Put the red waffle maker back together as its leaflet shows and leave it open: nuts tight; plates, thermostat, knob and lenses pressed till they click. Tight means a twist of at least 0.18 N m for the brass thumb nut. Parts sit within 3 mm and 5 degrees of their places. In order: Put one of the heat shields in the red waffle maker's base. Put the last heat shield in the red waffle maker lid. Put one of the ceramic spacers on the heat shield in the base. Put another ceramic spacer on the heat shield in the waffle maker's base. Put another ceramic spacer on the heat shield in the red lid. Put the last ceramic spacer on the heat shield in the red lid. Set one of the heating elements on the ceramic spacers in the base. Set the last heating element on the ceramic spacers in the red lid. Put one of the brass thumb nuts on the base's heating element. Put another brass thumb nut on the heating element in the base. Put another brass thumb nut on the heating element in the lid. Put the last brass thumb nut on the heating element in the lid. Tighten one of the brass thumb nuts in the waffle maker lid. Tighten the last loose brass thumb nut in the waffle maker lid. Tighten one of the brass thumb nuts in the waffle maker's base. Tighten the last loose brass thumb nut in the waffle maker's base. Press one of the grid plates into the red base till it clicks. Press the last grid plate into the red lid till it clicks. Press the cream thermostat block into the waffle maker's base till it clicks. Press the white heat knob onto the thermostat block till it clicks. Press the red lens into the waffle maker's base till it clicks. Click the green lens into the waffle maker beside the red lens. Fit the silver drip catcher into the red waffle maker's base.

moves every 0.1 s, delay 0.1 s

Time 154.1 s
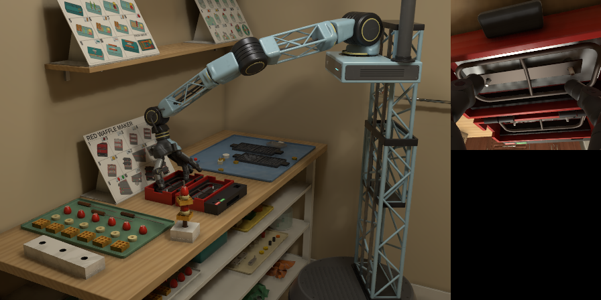C517 R444691767524594477568500573102t500434676i530625656m500559678r470624657e521561757

R515472531503504502500t500508500m500488500
R521477545504505502500t500509500m500488494
R525485552505505502500t500509500m500488489
R527494557505505502500t500508500m500489485
R527497557505506502500t500508499m500491488
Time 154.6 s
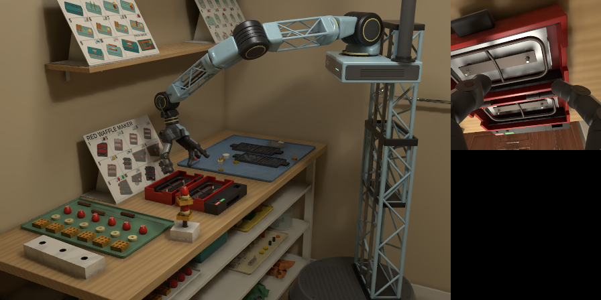C517 R453680786519596480574499568071t500445676i530625656m500540670r470624657e521546752

R527499557506506502500t500509494m500497493
R527499557506506502500t500511488m500497497
R527500556506505501500t500511485m500497499e496497508
R527500556506506501500t500511487e496500509
R527499556506506501500t500510495i500499501m500494498e494499512
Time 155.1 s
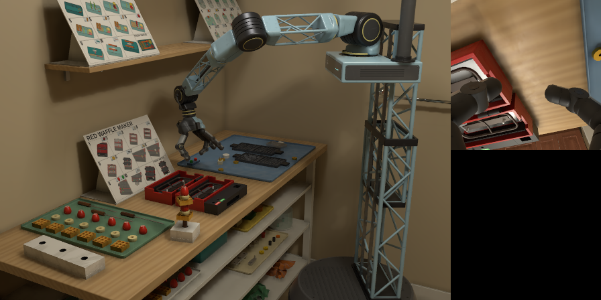C517 R467680815513598487580497560047t500461663i530625656m500532660r470624657e520542757

R527499557506506502500t500509501i500494505m500482493r500494505e494500515
R527499556505506502500t500496502i500500501m500500501r500501500
R527500556505506502500t500497498
R527502556506506501500t500499498
R527505556506506501500t500503498m500502501
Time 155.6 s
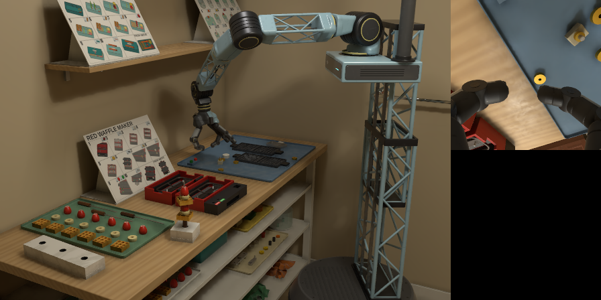C517 R481680843509599494586495550039t500466659i530623658m500528660r470624658e516541767

R527510554506505501500t500501499i500501499m500502500
R526516552506505501500e494519525
R520527542505504501500e496527522
R514534529503503501500e498531519
R507532514502502500500e499525514
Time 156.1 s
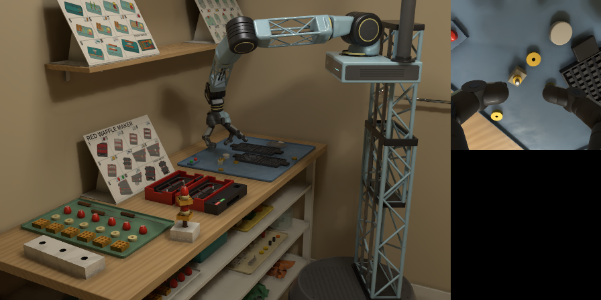C517 R493689868507600502590493542040t500467657i530625657m500530660r470625657e513552780

R503525505e500517508
R500513499e501509500
hold
hold
R499500500
